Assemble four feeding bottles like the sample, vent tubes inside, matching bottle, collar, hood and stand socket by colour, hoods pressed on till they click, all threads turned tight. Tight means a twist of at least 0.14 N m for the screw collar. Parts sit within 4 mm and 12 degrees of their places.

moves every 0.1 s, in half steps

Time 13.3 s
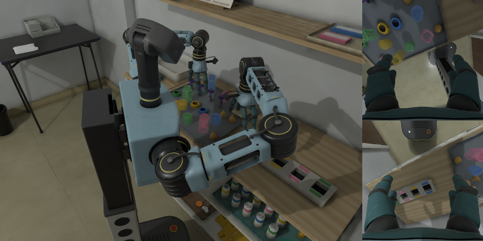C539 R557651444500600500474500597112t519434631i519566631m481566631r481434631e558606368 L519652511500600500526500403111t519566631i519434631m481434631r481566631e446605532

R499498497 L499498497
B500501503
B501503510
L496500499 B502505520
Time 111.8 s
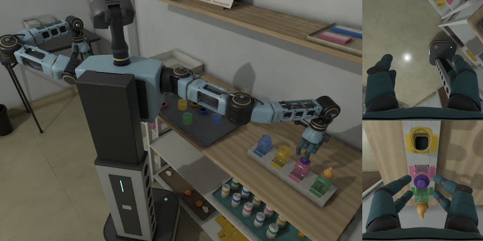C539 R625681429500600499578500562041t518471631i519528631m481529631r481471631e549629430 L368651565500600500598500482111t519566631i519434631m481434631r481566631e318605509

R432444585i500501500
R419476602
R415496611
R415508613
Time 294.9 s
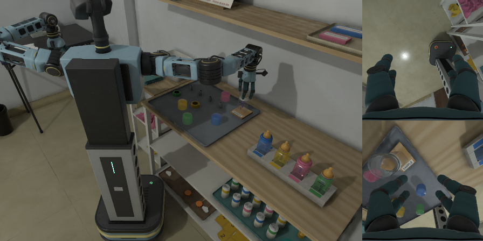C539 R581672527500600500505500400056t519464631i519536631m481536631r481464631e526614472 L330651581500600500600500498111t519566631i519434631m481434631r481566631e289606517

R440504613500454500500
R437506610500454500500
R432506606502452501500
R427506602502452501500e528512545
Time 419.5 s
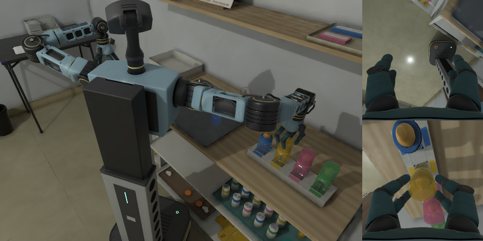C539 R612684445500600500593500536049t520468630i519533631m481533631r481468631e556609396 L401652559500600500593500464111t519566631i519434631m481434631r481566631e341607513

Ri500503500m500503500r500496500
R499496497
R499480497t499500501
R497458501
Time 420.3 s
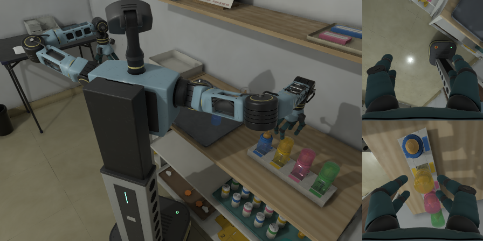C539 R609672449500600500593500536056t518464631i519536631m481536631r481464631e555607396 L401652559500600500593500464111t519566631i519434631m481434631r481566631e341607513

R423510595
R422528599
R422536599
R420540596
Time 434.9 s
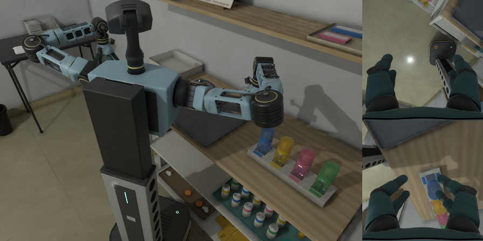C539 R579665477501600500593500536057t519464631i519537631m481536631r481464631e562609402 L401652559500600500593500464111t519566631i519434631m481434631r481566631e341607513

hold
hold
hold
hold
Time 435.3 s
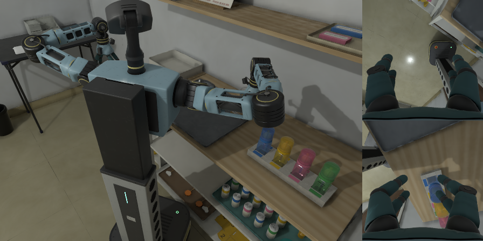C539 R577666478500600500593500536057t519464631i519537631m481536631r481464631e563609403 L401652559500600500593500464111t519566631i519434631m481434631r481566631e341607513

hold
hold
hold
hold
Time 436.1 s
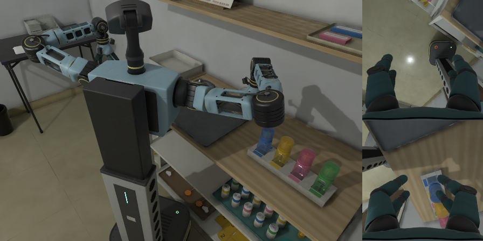C539 R577666478500600500593500536057t519464631i519537631m481536631r481464631e563609403 L401652559500600500593500464111t519566631i519434631m481434631r481566631e341607513

done
